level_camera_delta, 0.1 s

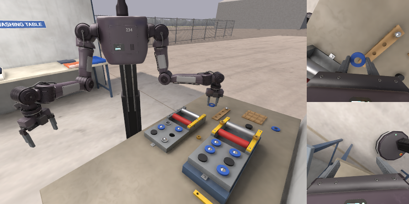R -513 453 506, 0 100 0, 24 0 97, 110. L 437 524 923, 1 100 0, 98 -1 -18, 46. Base. Camera 619, 0 48 88, 100 0 0

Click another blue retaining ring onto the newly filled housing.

R500500500500500500500 L462495447500514501490 B500500500
